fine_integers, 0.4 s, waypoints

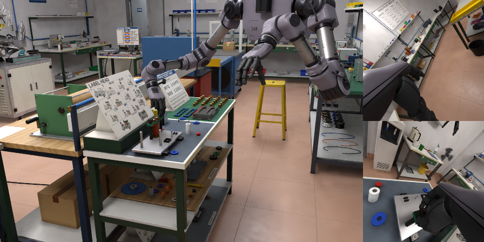R 390 -422 936, 0 3 -100, 24 97 3, 19, tips 15 32 123, 22 65 125, 5 67 124, -11 40 61, -27 37 56. L 438 231 1196, 13 16 -98, -99 11 -12, 96, tips 15 12 123, 26 -105 124, 5 -106 125, -16 -106 122, -40 -102 103. Base. Camera 1345 1001 1424, -58 -76 -30, -79 61 -2
38982,-42192,93602,-3859,-31143,-532,1901,1506,3211,12327,2208,6495,12469,500,6729,12423,-1141,4008,6105,-2708,3743,5562,43781,23057,119550,-19704,21731,442,9600,1503,1198,12309,2592,-10543,12444,500,-10619,12530,-1612,-10635,12168,-3972,-10202,10318,0,0,0

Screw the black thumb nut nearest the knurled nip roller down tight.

39042,-42013,93596,-16893,-26671,-370,435,1818,5607,11431,2107,5337,12116,500,5503,11988,-1145,4117,5713,-2712,3852,5236,43813,23053,119559,-19699,21721,443,9600,1500,1196,12309,2592,-10542,12444,500,-10618,12530,-1612,-10635,12168,-3972,-10202,10318,0,16,3
